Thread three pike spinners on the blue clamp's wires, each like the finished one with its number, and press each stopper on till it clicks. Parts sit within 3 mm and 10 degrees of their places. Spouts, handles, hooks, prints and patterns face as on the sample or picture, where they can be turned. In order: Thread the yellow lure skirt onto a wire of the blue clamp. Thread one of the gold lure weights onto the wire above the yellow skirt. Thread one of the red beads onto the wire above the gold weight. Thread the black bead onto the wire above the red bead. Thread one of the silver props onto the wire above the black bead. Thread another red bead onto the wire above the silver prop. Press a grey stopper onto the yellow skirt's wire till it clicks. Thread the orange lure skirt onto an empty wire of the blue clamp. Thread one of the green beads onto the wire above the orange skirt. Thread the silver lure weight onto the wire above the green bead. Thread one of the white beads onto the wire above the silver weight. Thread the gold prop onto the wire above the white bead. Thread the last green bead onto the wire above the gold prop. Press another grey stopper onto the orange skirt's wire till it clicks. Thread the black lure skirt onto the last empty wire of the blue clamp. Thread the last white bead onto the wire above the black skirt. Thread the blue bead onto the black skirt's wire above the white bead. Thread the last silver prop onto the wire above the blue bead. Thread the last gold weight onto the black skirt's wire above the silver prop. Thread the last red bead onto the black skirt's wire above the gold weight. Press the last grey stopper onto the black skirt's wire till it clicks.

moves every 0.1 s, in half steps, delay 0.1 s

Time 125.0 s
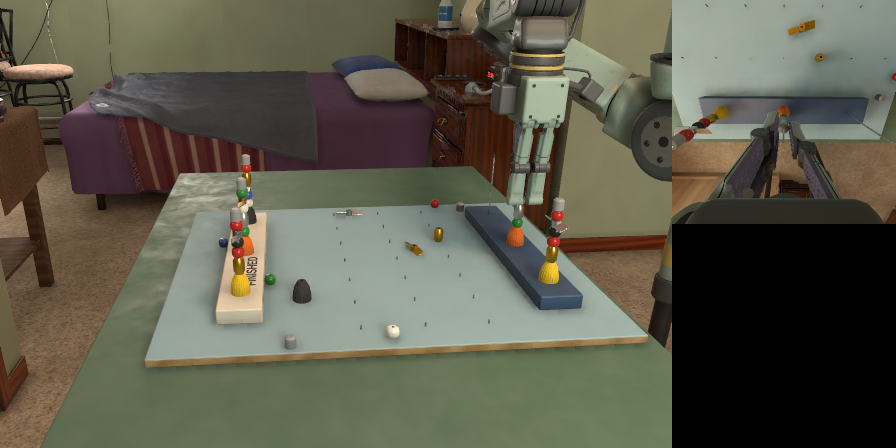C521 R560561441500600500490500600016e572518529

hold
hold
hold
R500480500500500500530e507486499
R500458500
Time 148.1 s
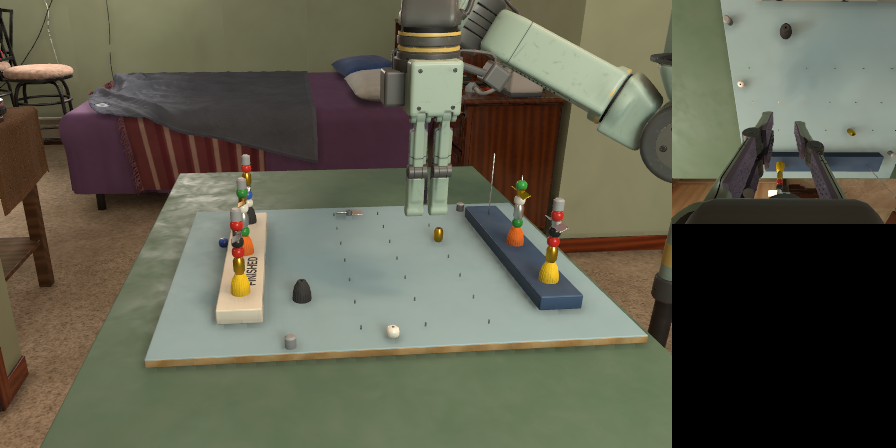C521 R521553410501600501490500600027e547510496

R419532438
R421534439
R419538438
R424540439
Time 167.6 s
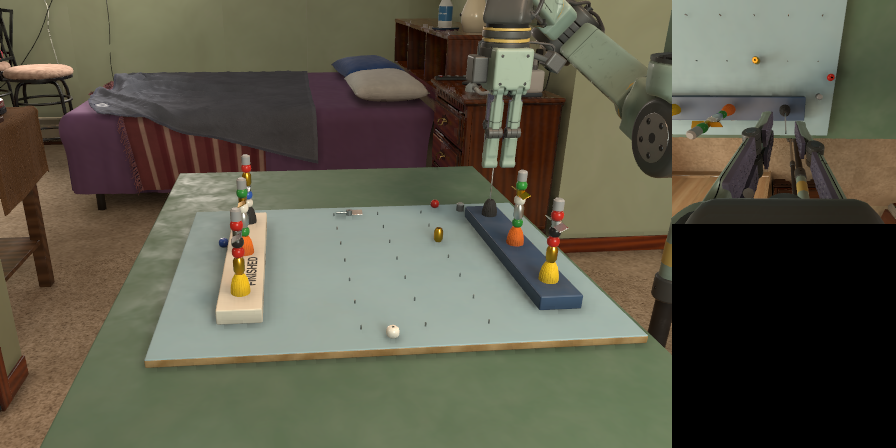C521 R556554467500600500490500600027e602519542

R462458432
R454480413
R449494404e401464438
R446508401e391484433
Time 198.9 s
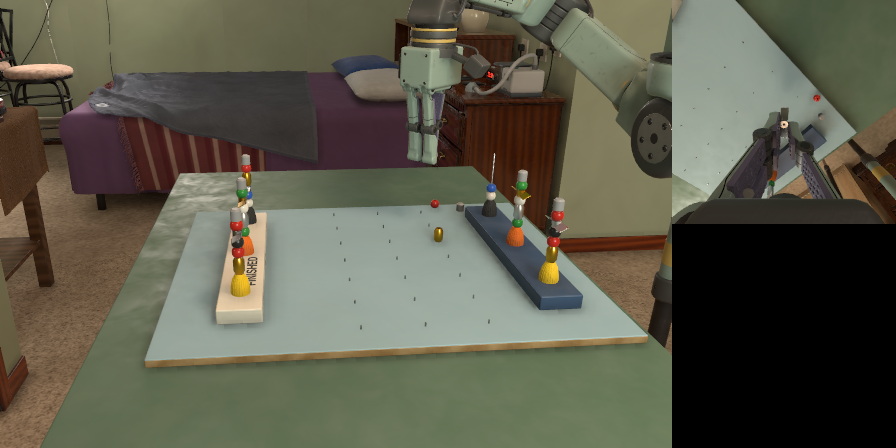C521 R534555472499600500567500574009e594512537

R545478490500538500500e521500506
R545480490500538500500e518502506
R545482488499538498500e515502505
R542484490499538498500e518498503
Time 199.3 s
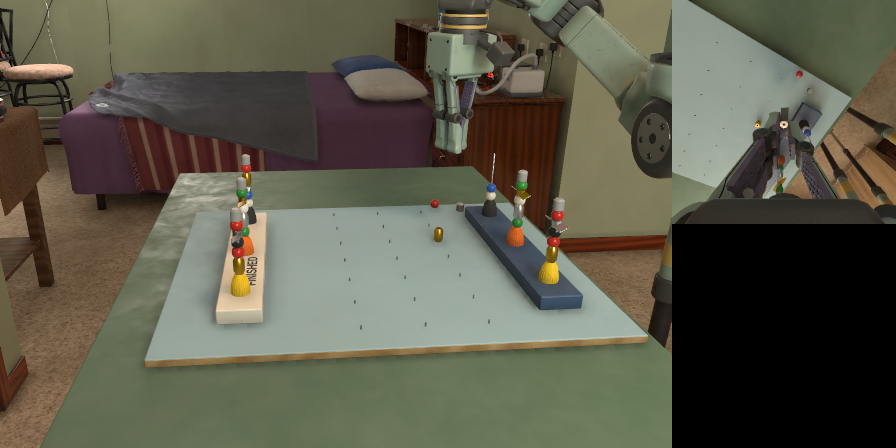C521 R543551470499600500585500553009e599511538

R545484490499540498500e523494502
R543486489502538499500e517498504
R539492490502534499500e517496501
R533498492499530498500
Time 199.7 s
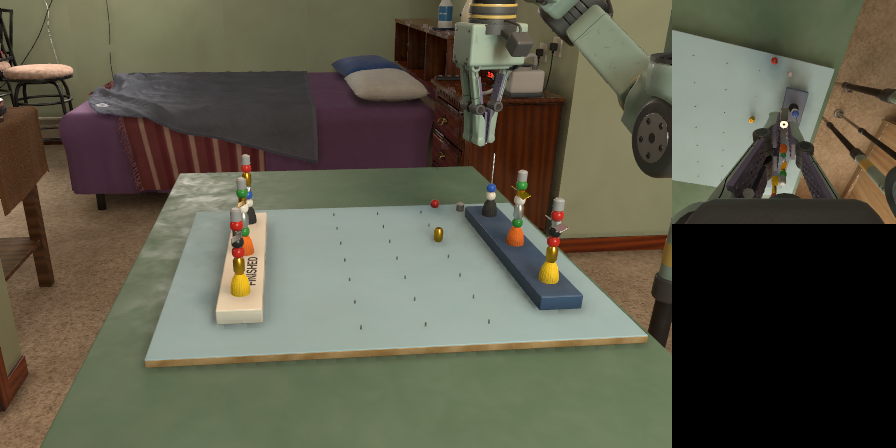C521 R552548468500600500596500527009e603510538

R524502495499520498500e515498503
R515504495500512500500e501506504
R507508496499506498500e495510504
R503508500499504498500
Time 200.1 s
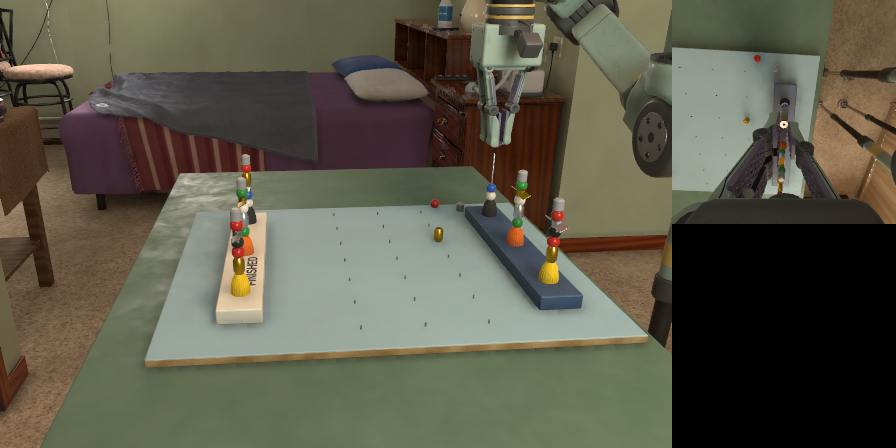C521 R557548467500600500599500514009e606510539

hold
R500502500
hold
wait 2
R500504500
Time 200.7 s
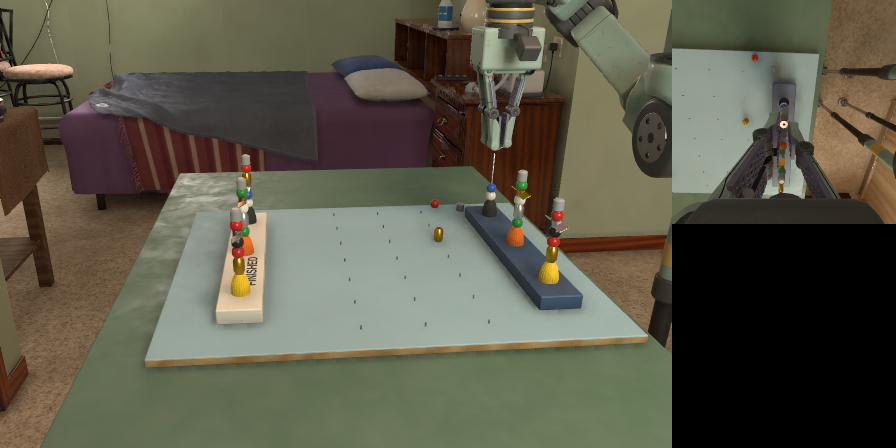C521 R557549467500600500599500513009e606511539

R499508498
R499510498
R500510500
R500508500
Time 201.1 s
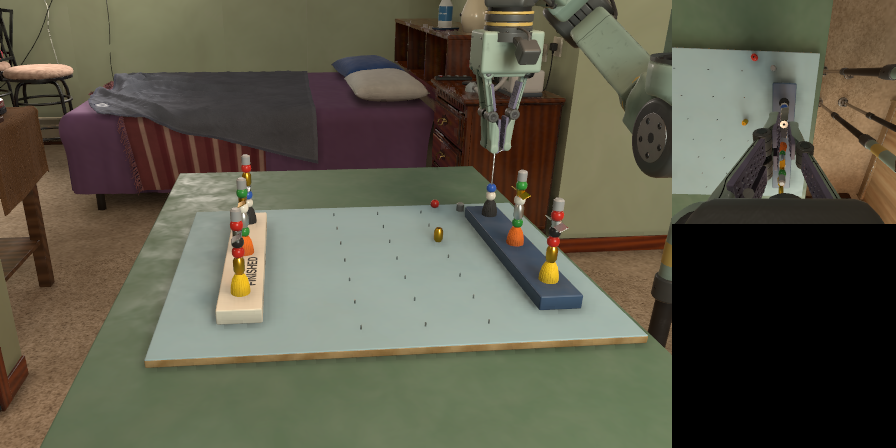C521 R557551467500600500599500513009e606511539

R500508500
R500506500
hold
hold
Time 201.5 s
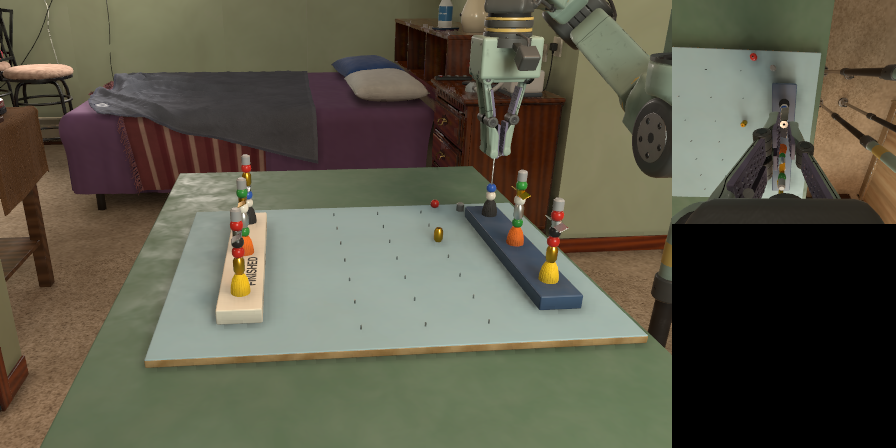C521 R557552467500600500599500513009e606512540

hold
R500514500
R500530500
R500540500
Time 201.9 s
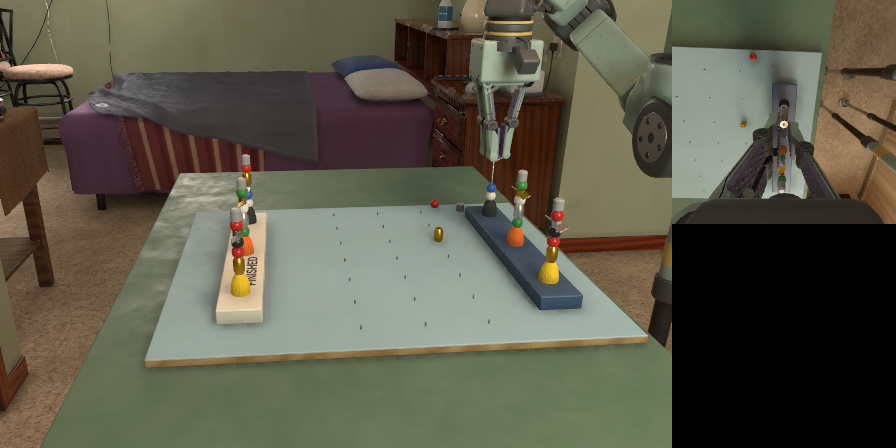C521 R557553467500600500599500513009e606512540

R500540500501500502500
R500532500
R500520500
R500512500
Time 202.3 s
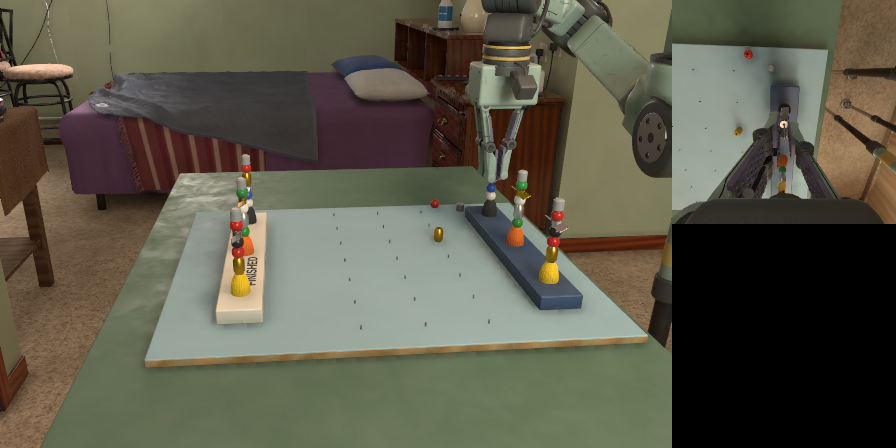C521 R557562467500600500599500513009e606516541

R500506500500500500511
hold
hold
R500500500
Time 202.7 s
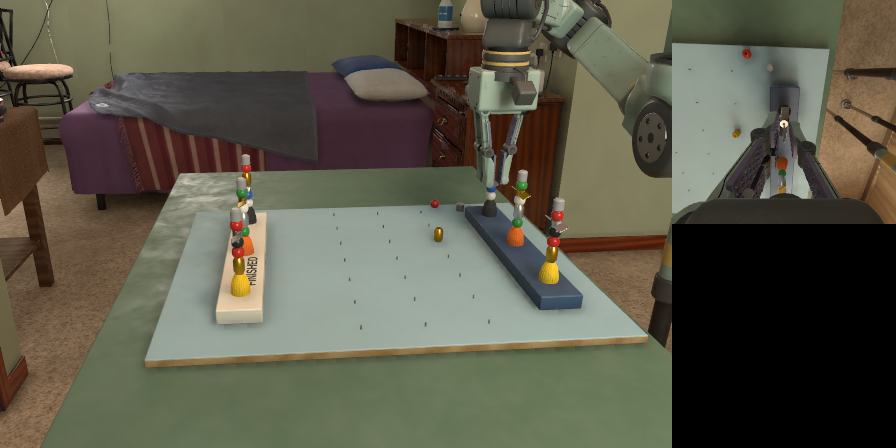C521 R557563467500600500599500513016e606516541

hold
hold
R500478500500500500508
R500456500
R499438498500496500500
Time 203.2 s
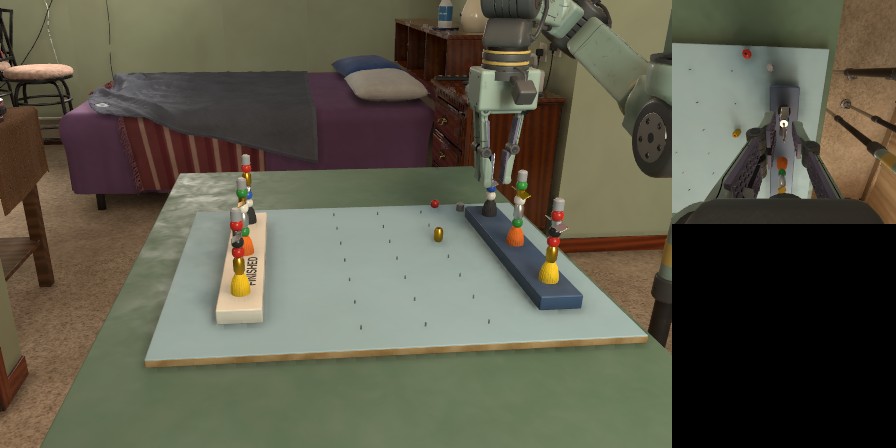C521 R557562467500600500599500513021e606516541

R495436497500492500500
R489450494500482500500e481482487
R484472490500474500500
R480490486500466500500
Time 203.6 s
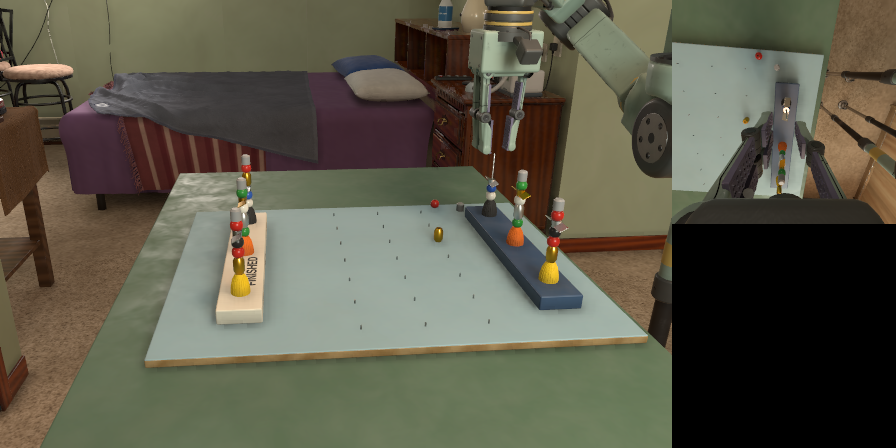C521 R556549466499600500598501519028e604512539

R477500486500462500500
R478508487502462499500
R478510487500464500500
R478514484500462500500
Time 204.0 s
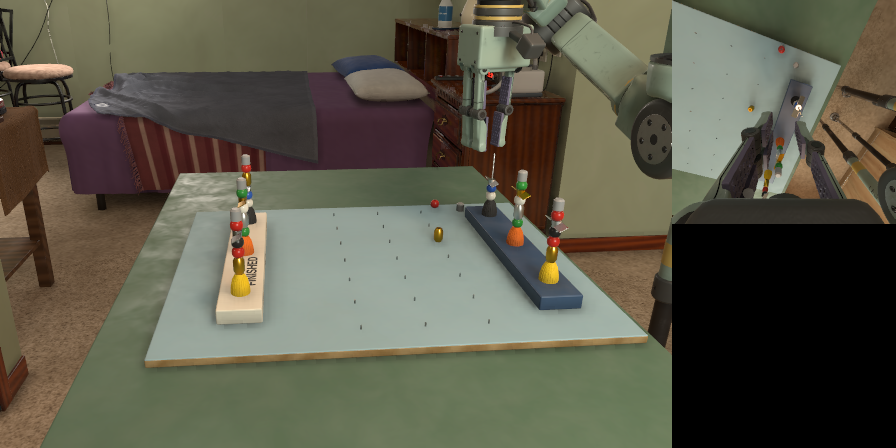C521 R551549463500600500590500543028e595514538

R478518484500462500500e464518495
R480522486500462500500e478504493
R478522487500464500500e486496493
R478524487500464500500e481504493
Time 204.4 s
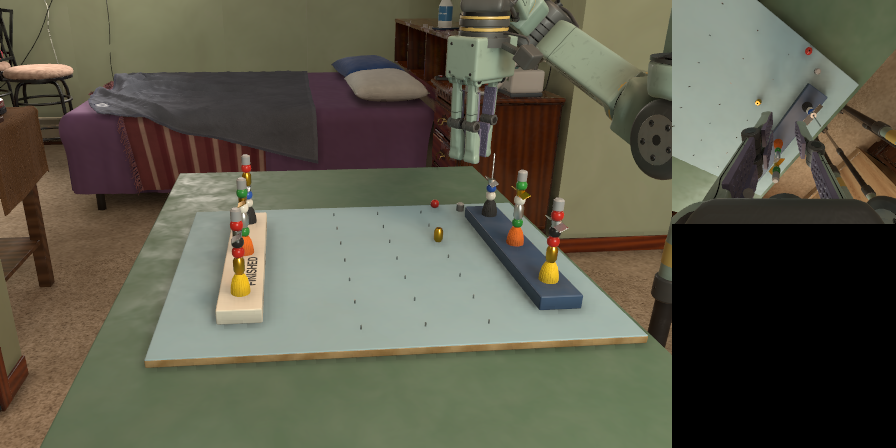C521 R547552460500600500575500566028e587517536

R477526486498464501500e474516494
R478528484498462501500e478510493
R480530486501462502500e485496492
R478532487501462502500e481506493
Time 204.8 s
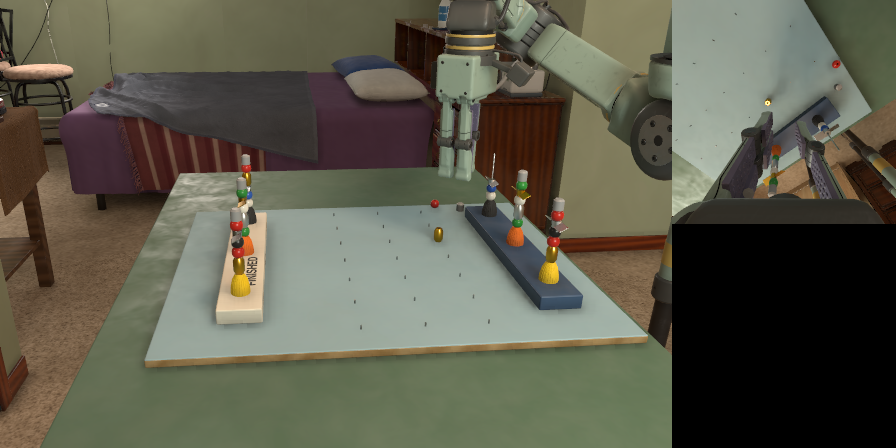C521 R542558457500600500554500584028e582519535

R478534487498464501500e474524494
R478538487498466501500
R482538489500470500500
R489532491500478500500
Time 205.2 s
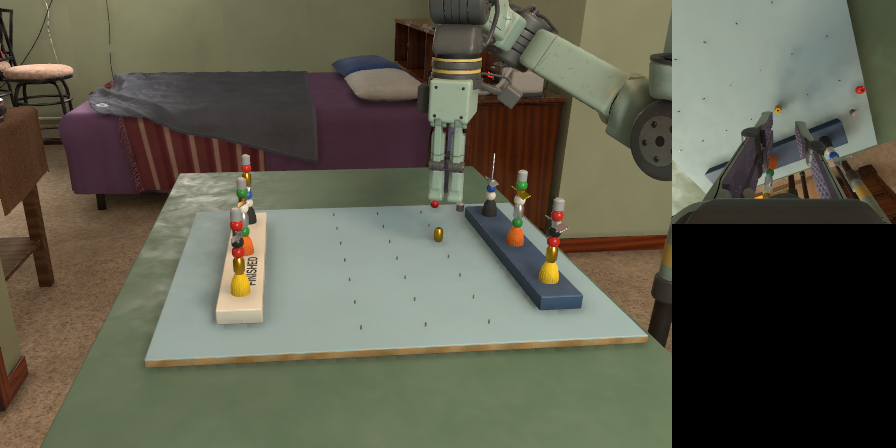C521 R538564455500600500533500594028e577522533

R492526494500486500500
R496518498500492500500
R497512500
hold
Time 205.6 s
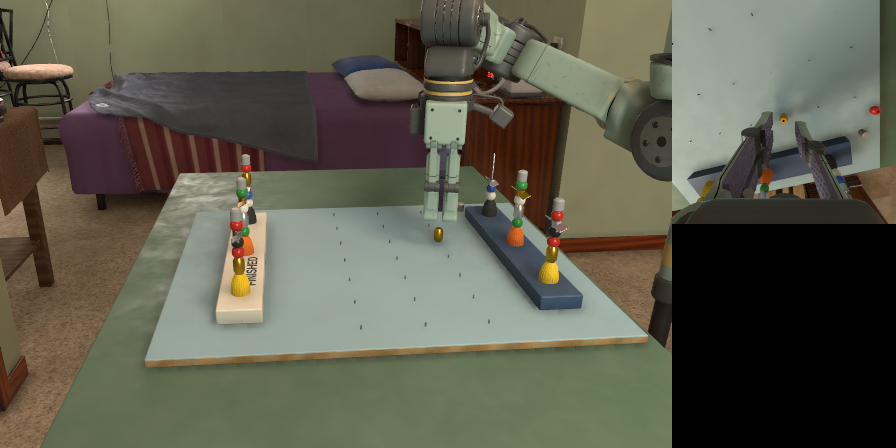C521 R536571453501600500518500598028e574527533

hold
hold
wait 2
R501500502
hold
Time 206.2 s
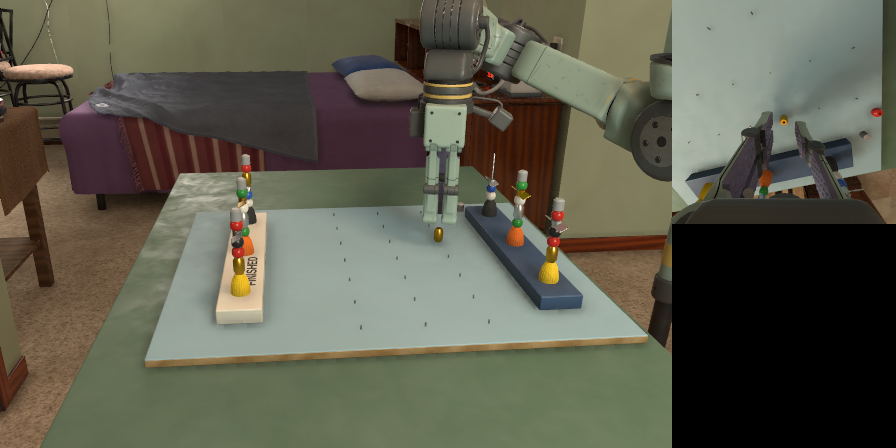C521 R536571453500600500518500598028e574527533

hold
hold
R502516499
R502532499
R500536500
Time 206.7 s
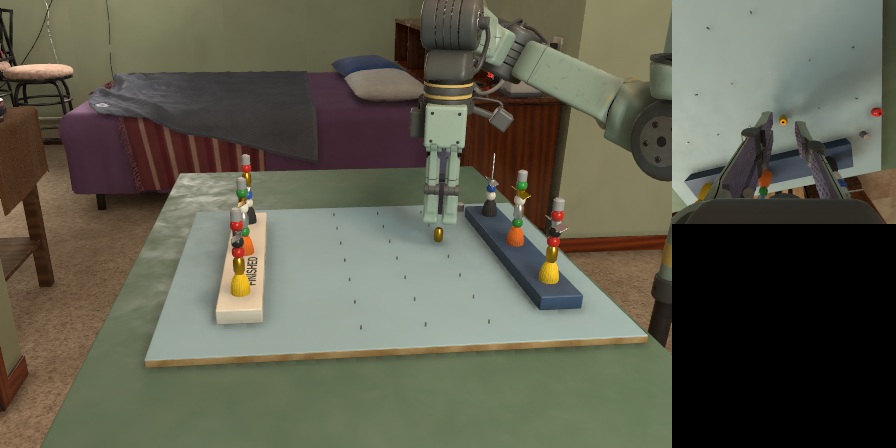C521 R536572453500600500518500598028e574528533

R499528498
R500518500
R500510500
hold
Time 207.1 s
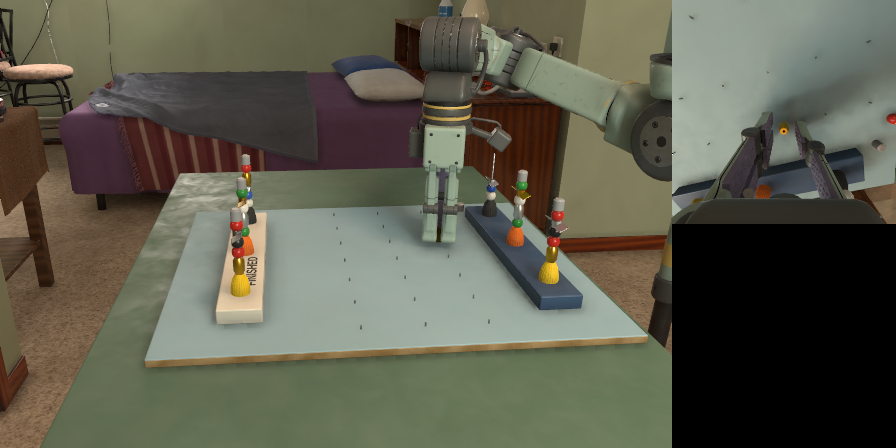C521 R536579453500600500518500598028e574531534

R500502500
R500500500498500501480
R500502500
hold
